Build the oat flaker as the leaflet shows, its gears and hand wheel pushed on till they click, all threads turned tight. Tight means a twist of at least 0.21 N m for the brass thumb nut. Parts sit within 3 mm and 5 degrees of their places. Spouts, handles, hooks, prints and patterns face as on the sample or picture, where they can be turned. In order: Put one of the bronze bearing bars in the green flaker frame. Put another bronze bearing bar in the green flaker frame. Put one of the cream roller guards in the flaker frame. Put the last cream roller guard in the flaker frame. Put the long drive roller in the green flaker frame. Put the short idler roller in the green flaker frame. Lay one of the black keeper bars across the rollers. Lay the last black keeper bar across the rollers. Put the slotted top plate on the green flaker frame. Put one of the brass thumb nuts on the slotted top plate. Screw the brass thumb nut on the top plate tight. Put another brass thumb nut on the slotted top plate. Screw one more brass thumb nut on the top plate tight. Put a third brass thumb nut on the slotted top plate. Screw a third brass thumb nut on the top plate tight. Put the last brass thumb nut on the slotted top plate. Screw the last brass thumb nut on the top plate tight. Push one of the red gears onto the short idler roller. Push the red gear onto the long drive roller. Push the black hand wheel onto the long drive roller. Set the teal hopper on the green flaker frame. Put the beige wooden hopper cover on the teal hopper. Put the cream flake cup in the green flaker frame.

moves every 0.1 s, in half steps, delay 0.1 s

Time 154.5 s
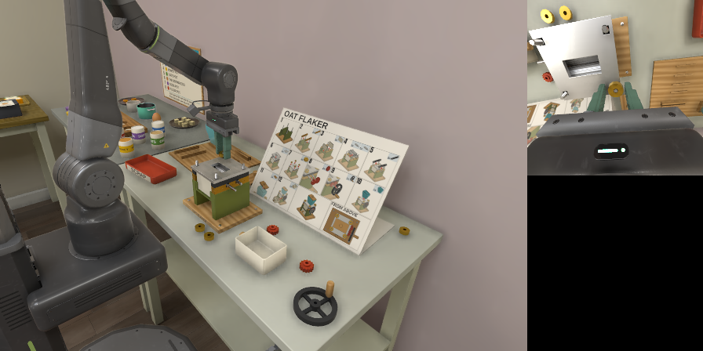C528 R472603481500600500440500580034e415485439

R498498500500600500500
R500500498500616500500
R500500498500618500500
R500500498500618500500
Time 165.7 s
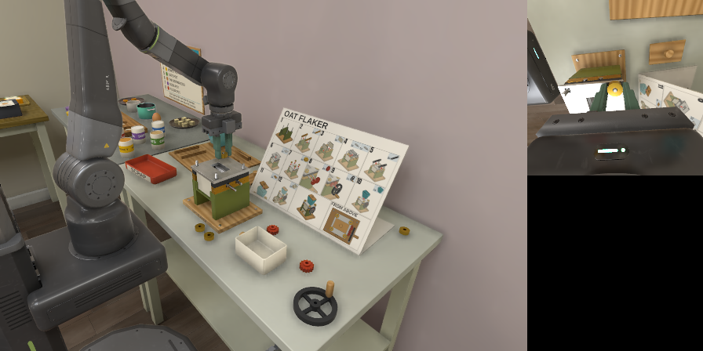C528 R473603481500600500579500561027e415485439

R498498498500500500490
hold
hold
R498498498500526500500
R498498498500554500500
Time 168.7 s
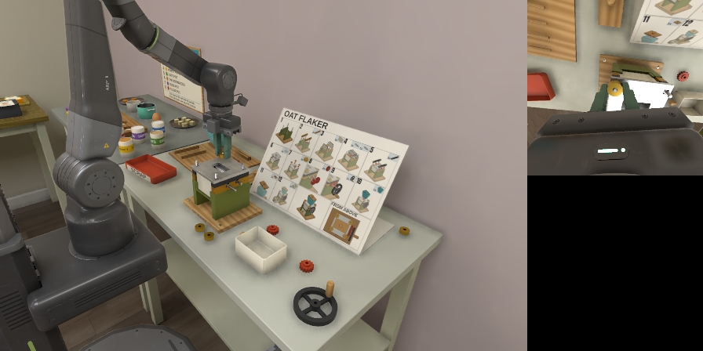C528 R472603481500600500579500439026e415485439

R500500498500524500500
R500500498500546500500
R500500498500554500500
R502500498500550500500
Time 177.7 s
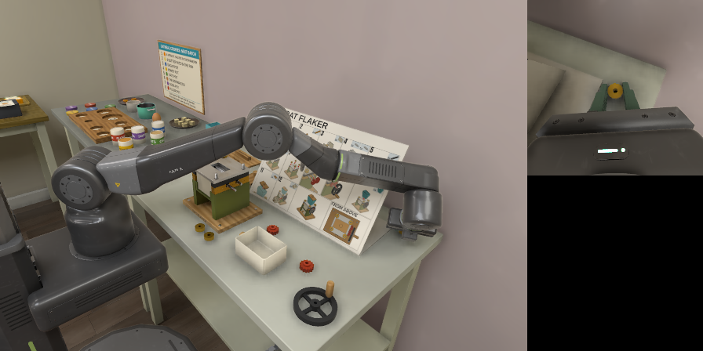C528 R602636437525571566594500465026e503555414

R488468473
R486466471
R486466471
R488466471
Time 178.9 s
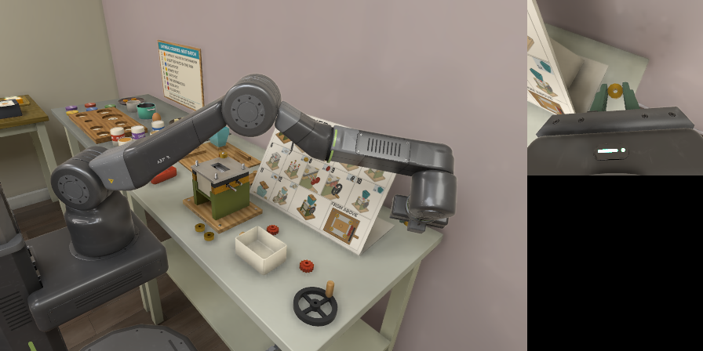C528 R591613417525570566594500465026e491533405

R406448500
R401458514
R398466522
R398474532
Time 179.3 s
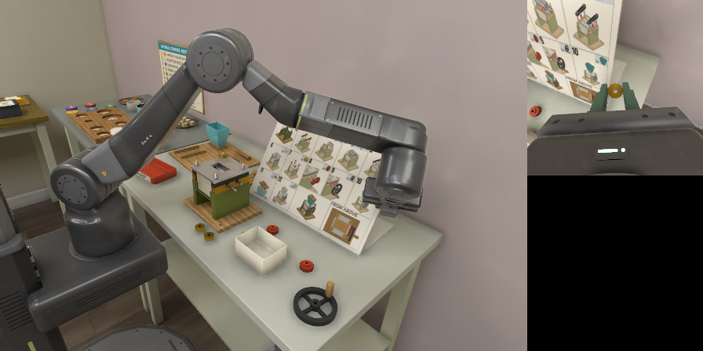C528 R571603418526570566593499465026e475514407

R399478538500498502500
R401482544
R401486548500498500500
R403488550
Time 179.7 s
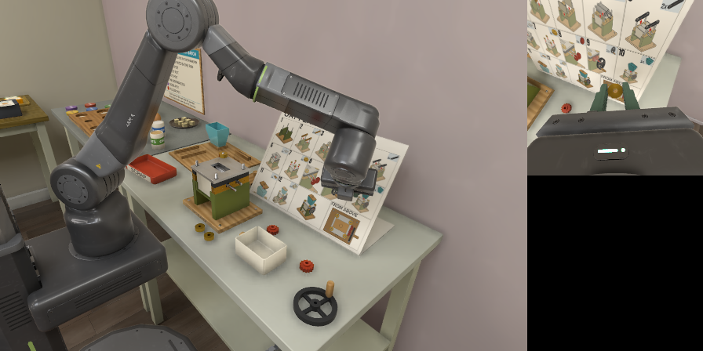C528 R549599426525571566594500465026e460500412

R405490552500498500500
R406490554
R406490556
R406490558
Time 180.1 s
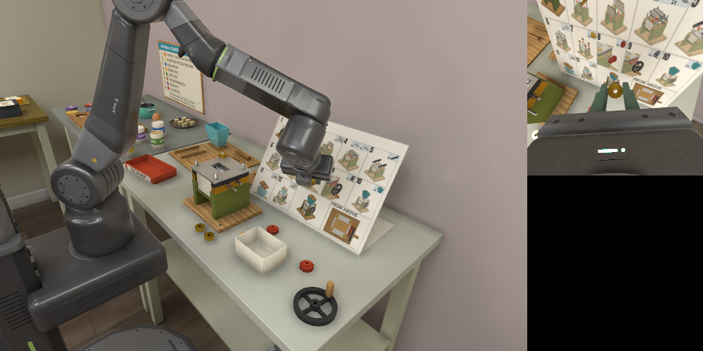C528 R528597438525570567594499466026e444491417

R408488558
R408488558
R408488558
R410486559500498500500
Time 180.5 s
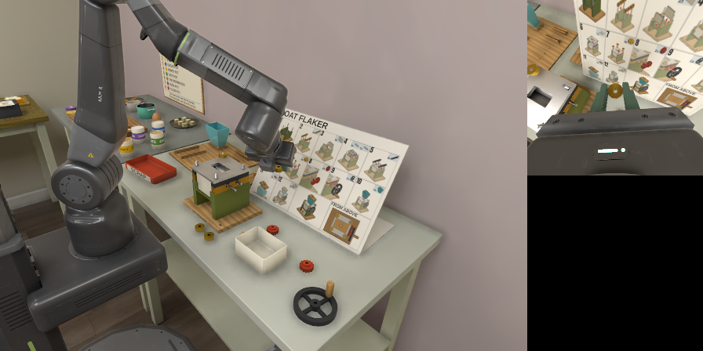C528 R508595451525571566594499466026e426485422

R414488555
R429492546
R448500533
R473510518
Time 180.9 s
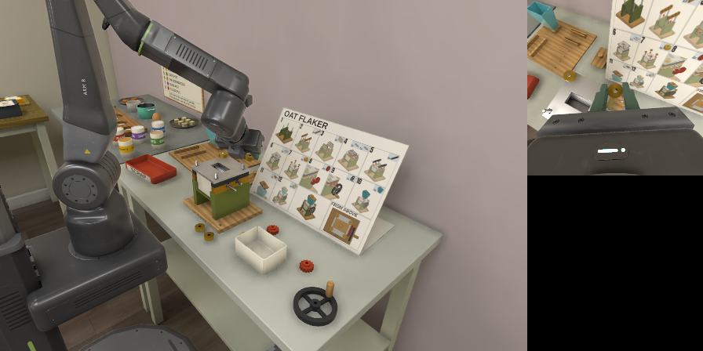C528 R491593462525571566594499466026e411483423

R490516505
R498512500
hold
hold
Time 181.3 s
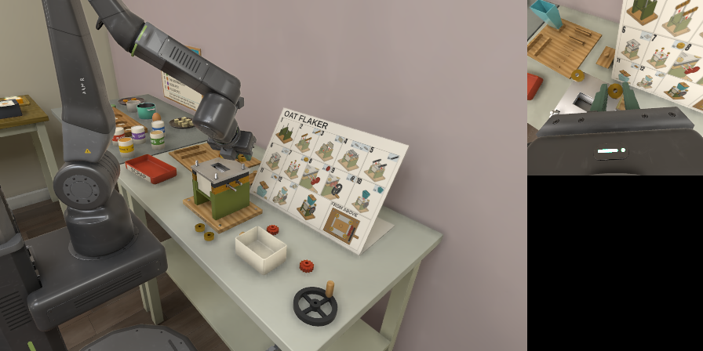C528 R489595464524570567594499466026e413483423

hold
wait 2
R502500502
hold
hold
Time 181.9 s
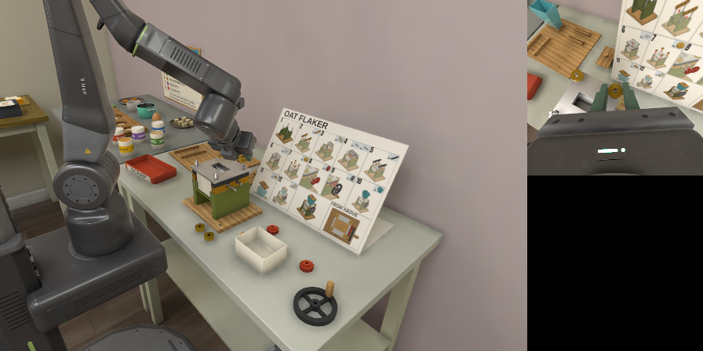C528 R489595464524571567594499466026e413483424

R500500500
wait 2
R498502500
R498504500
R500506500
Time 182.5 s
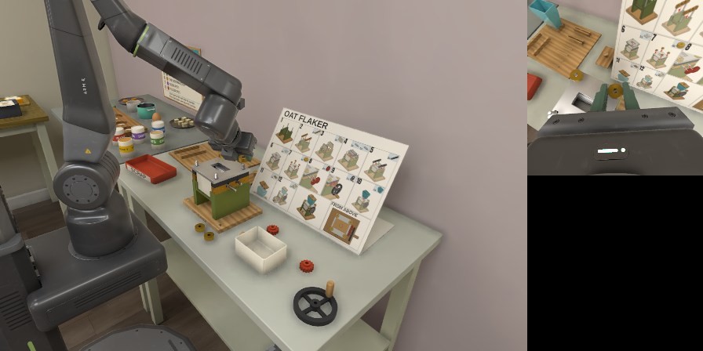C528 R489596464524571567594499466026e414483424

R500506500
R498508500
R498508500
R498508500
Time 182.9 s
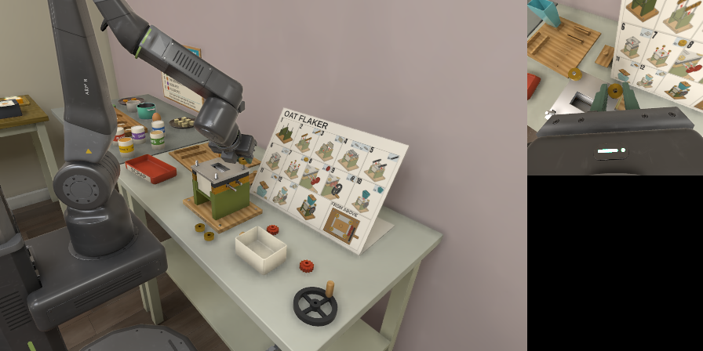C528 R489598464524570567594499466026e416483424

R498508500
R500508500
R500508500
R498508500
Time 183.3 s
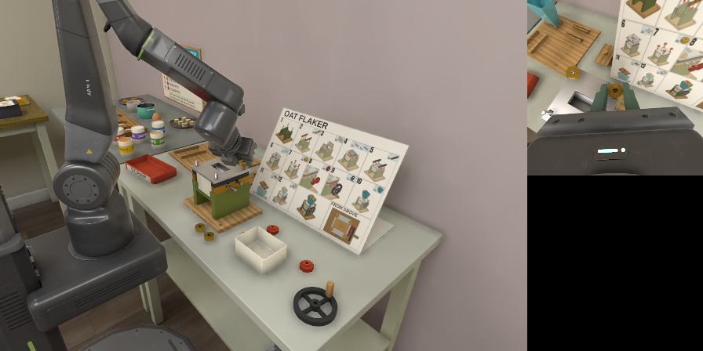C528 R489600464524571567594500467026e418484424

R498508500
R498498500
hold
hold
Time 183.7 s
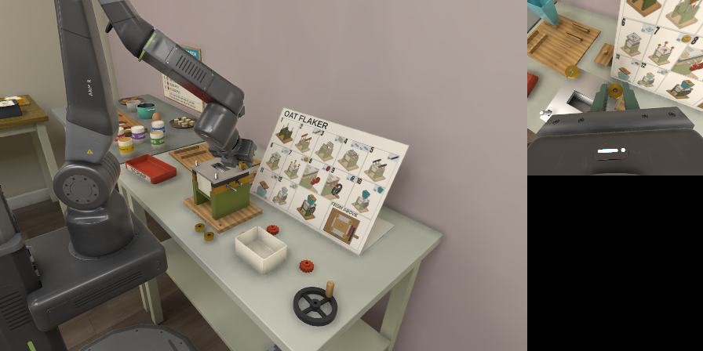C528 R489600464524570567594500466026e418484424

hold
hold
hold
R500500500500500500510
R500500500500500500507
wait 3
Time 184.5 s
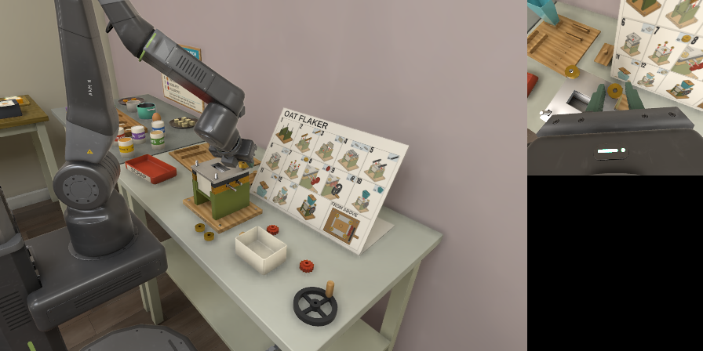C528 R489600464524570567594500466036e418484424

R498498500498500502500
R498500500494500502500
R498502500486500503500
R498504500480500507500
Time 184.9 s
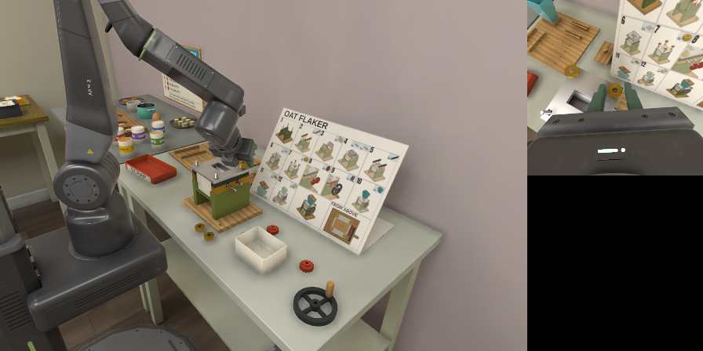C528 R489600464523574563594499467033e417483425

R498502500473500510500
R498502498469500512500
R498502498469500510500
R498502498467500510500
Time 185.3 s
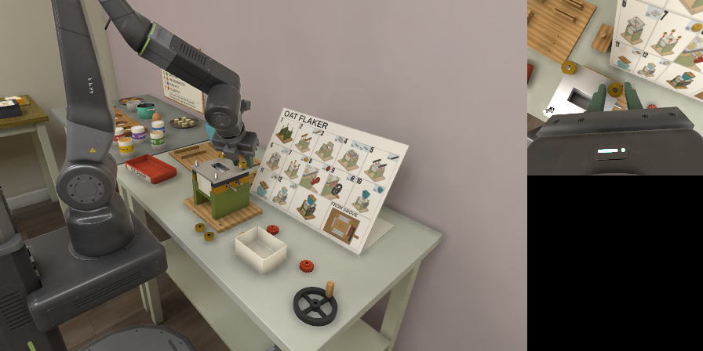C528 R489601463516588545594500467033e414483427

R498502500467500512500
R500502500467500512500
R500502498467500510500
R498500496469502510500
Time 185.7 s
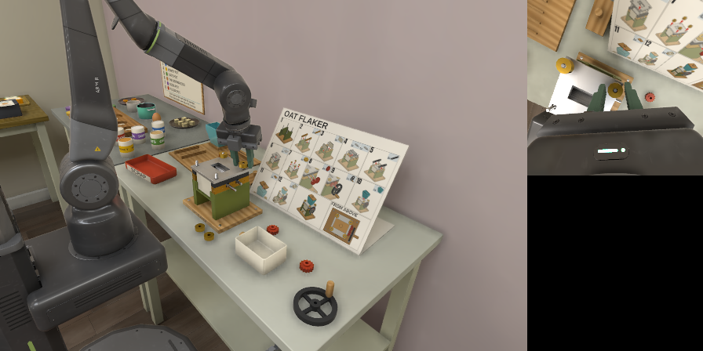C528 R489602463508597522594500467033e417484431

R498500496471502510500
R498502496473500508500
R498500498482500507500
R498500498488500505500
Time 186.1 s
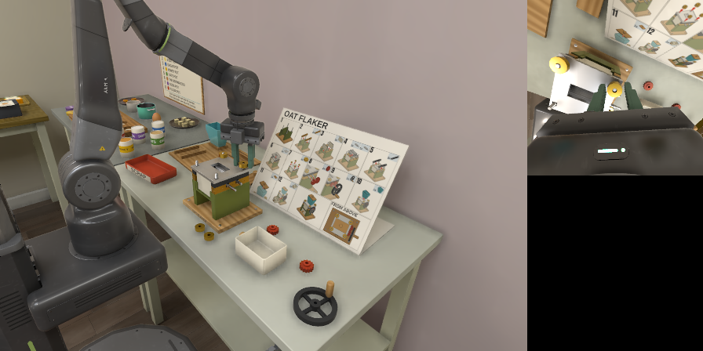C528 R489602462501600503594500466033e421485435

hold
hold
hold
hold
R498500500500548500488
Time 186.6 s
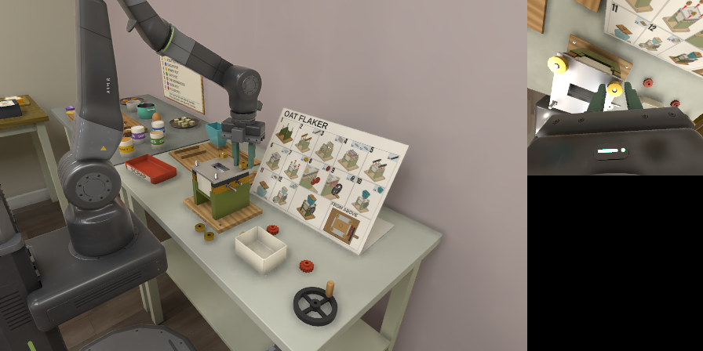C528 R489602462500600500594500467033e422485436

R498500500500598500500
R498500500500614500500
R500500500500616500500
R500500500500616500492
